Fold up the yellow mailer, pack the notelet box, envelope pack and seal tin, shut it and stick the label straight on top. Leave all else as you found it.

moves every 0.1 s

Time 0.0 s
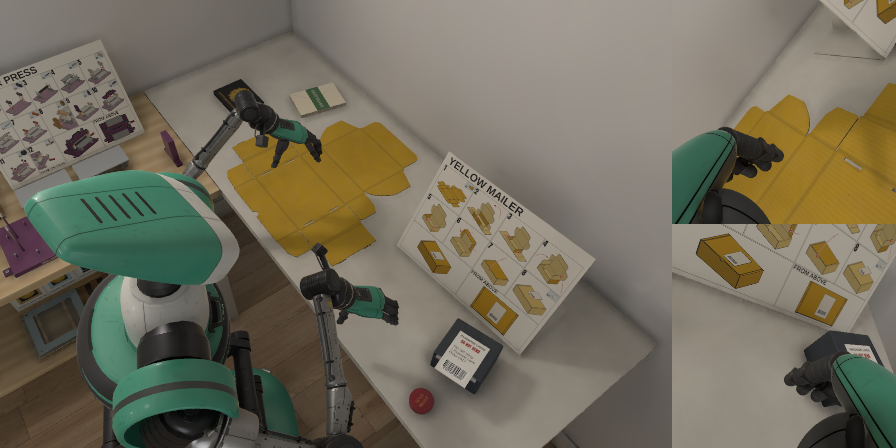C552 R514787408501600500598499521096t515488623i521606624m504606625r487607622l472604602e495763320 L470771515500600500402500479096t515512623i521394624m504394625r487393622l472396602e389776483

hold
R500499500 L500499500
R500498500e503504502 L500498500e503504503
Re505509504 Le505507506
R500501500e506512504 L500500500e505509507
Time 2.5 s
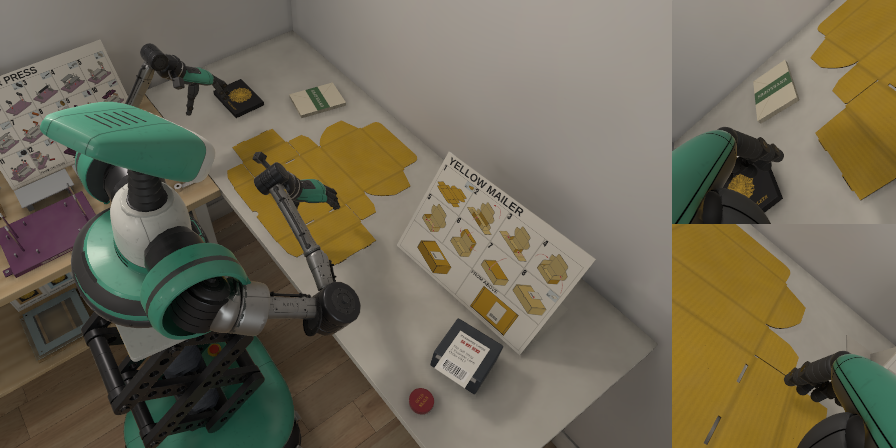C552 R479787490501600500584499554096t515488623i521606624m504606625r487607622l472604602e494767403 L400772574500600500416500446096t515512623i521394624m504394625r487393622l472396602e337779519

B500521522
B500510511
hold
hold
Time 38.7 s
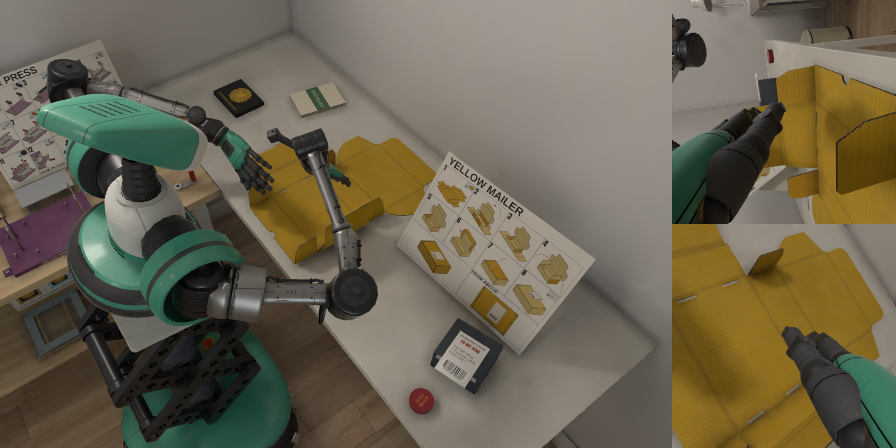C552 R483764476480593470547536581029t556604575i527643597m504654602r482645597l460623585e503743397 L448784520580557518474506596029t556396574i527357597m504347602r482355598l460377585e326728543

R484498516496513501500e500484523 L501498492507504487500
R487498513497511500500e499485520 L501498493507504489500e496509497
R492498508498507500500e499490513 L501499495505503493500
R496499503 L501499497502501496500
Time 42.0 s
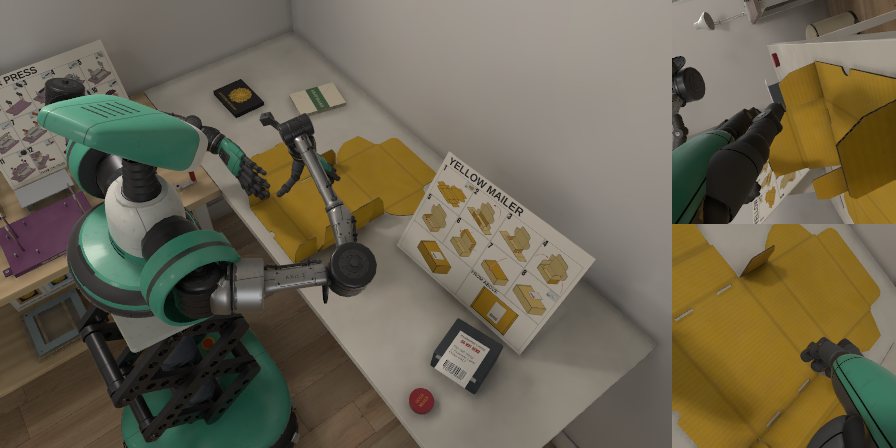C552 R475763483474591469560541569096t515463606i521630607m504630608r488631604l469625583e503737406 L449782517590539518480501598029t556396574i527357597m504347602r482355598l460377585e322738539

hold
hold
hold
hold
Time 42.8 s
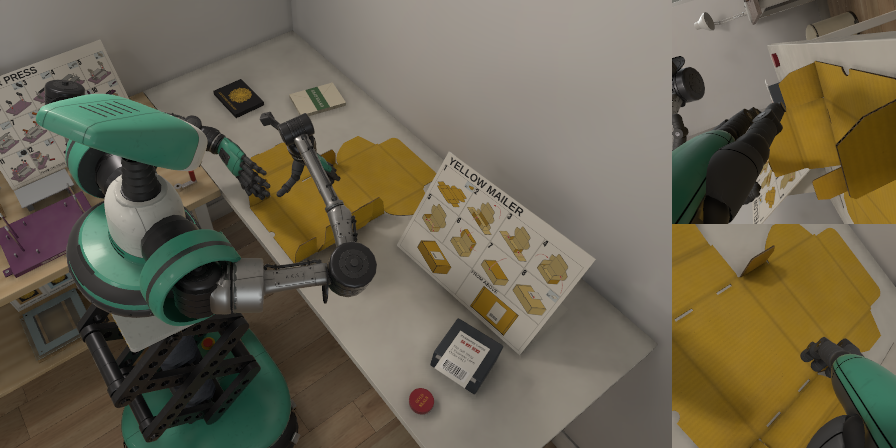C552 R475763483473591469560541569096t515463606i521630607m504630608r488631604l469625583e503736405 L449782517590539518480501598029t556396574i527357597m504347602r482355598l460377585e321739539

L499501500
L499501501501501501500e502496502
L498502501502501502500e502493503
L498503500502501502500e502493503
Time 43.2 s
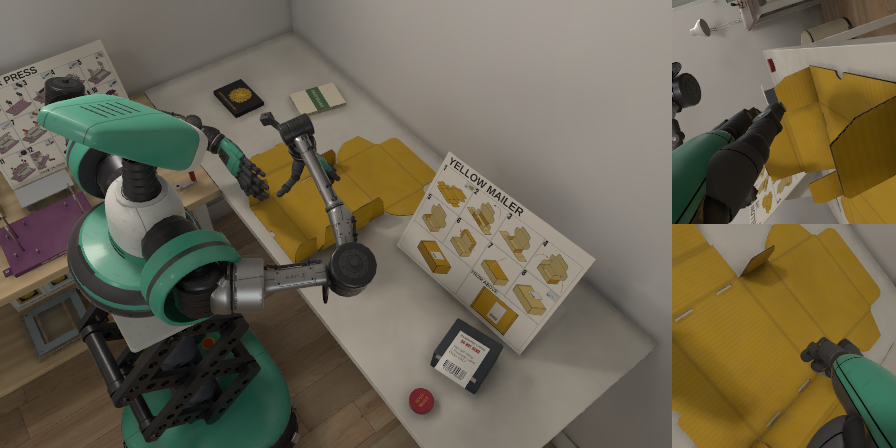C552 R476763483473591469560541569096t515463606i521630607m504630608r488631604l469625583e503737405 L448783517590540518482498598029t556396574i527357597m504347602r482355598l460377585e322738540

L499502500502501501500e501495502
L499502500503501501500e501493503
L498503499503502502500e503494503
L498504498502503502500
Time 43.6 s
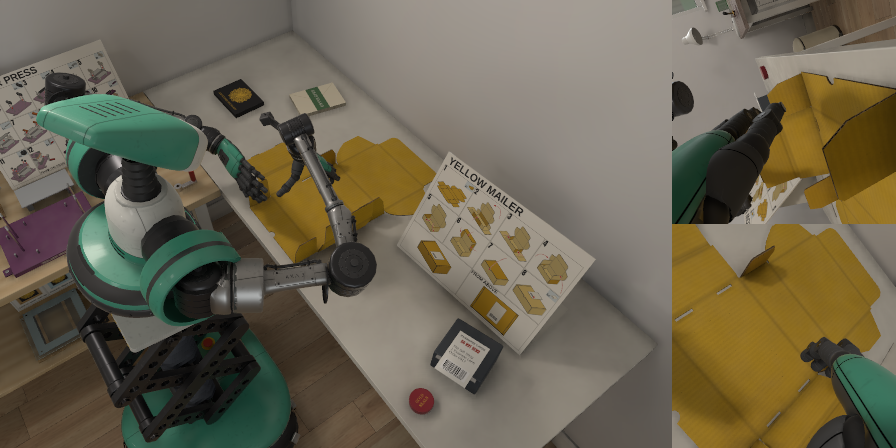C552 R475763483474591469560540569096t515463606i521630607m504630608r488631604l469625583e503736405 L448784517589541517484494599029t556396574i527357597m504347602r482355598l460377585e323735541

L499503498502503502500e505494505
L500503497503503502500
L500503495503503502500
L501503494503504502500e507496507
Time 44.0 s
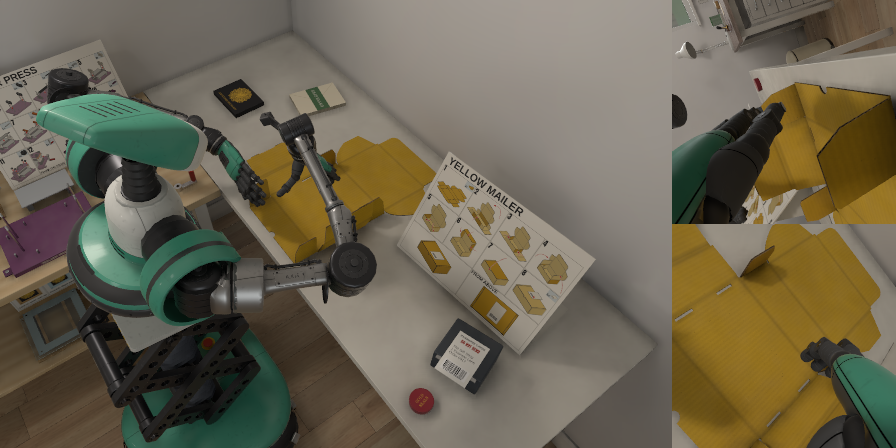C552 R475763483473591469560541569096t515463606i521630607m504630608r488631604l469625583e503736405 L447786515589543514489489599029t556396574i527357597m504347602r482355598l460377585e325734542

L502503492502504501500e509495508
L502503491501504501500e508497506
L502502490501505501500e507500506
L503502489501505500500
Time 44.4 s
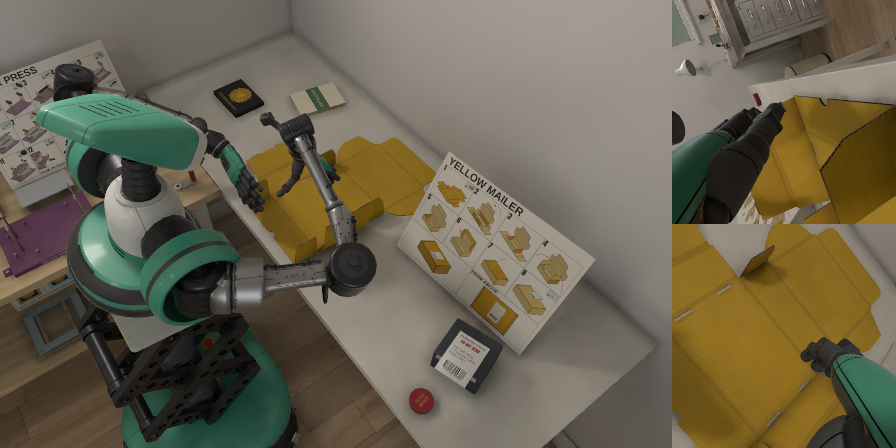C552 R476763483473591469560541569096t515463606i521630607m504630608r488631604l469625583e503736405 L448787511589544509496487599029t556396574i527357597m504347602r482355598l460377585e328732545

L504502488500505499500
L504501487500505499500
L504500487500504499500e510503505
L505499487499504499500e509504504
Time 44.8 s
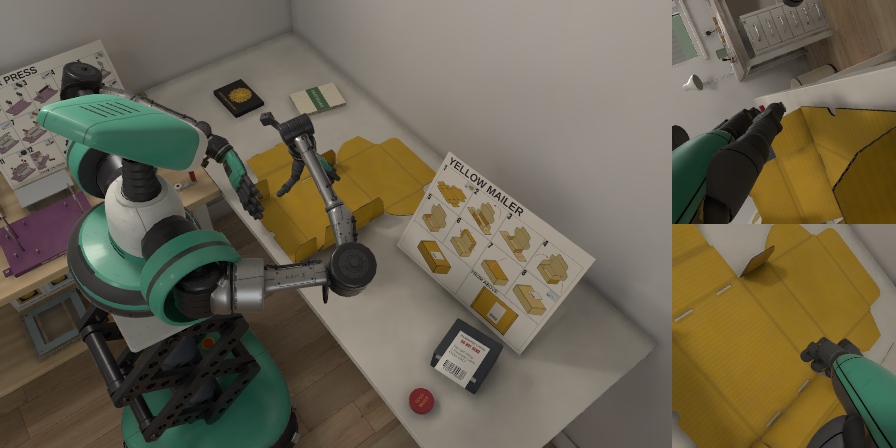C552 R475763483473591469560541569096t515463606i521630607m504630608r488631604l469625583e503736405 L450788505590543503502488599029t556396574i527357597m504347602r482355598l460377585e332733547

L505499487498503498500e509505503
L505498488498503498500e507506502
L505498489498502498500e505509501
L504498491497501498500e498522496
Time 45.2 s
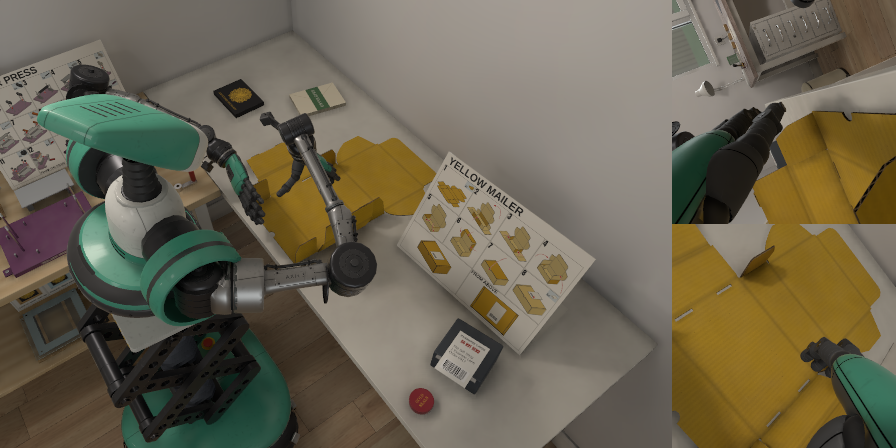C552 R475763483474591469560540569096t515463606i521630607m504630608r488631604l469625583e503736406 L453787500592540498506491599029t556396574i527357597m504347602r482355598l460377585e335736548

L504497493497501497500e495523495
L504497495496500497500e495523494
L504497497496498496500e494520493
L503497500497497497500e493516493
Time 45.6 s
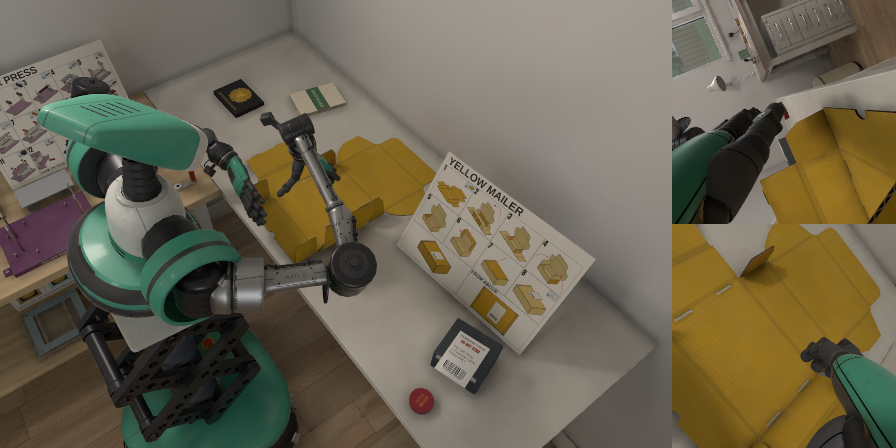C552 R476763483473591469560541569096t515463606i521630607m504630608r488631604l469625583e503736405 L454786498593536497505495600029t556396574i527357597m504347602r482355598l460377585e334744546

L501497502497497497500e494513493
L500498504498497498500e493511493
L500499506498497498500e492510492
L499500507498496498500e492508492
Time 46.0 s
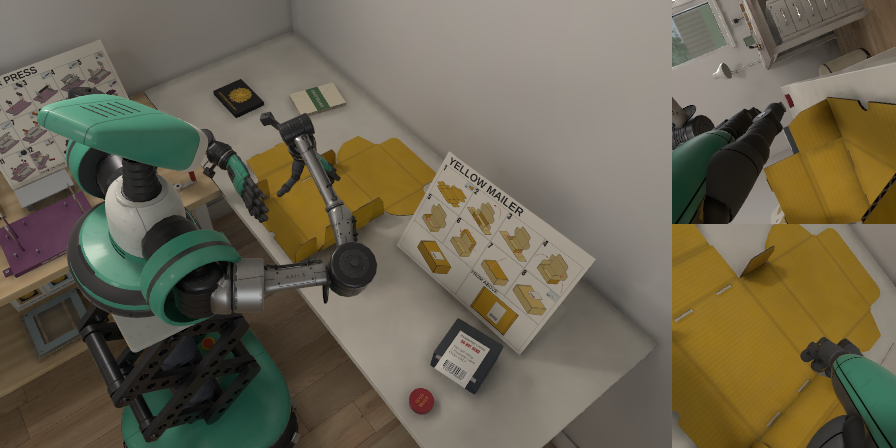C552 R476763483473591469560540569096t515463606i521630607m504630608r488631604l469625583e503736405 L454785501594534500500499600029t556396574i527357597m504347602r482355598l460377585e331749543

L498501509499495499500e491507492
L497501510499495500500e490505492
L496501511499496500500e490504491
L495502511500496500500e490503491
